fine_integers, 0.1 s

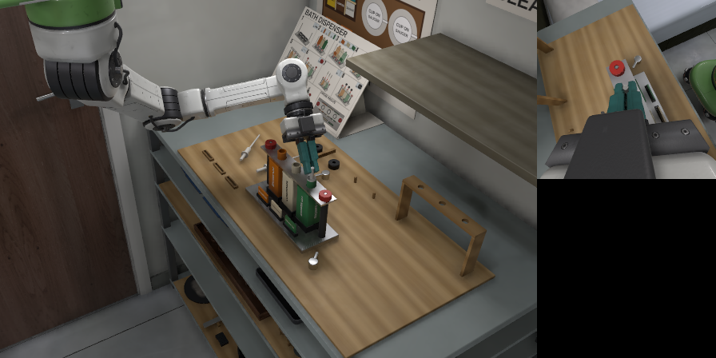R 767 -104 189, -18 -69 -70, -97 26 0, 8. Base. Camera 154 -934 950, 41 68 -61, 86 -51 0
76732,-10438,18928,14863,-19340,6304,777,0,0,0

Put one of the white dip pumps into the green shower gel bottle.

76750,-10427,18795,14863,-19339,6305,2277,10,0,-3
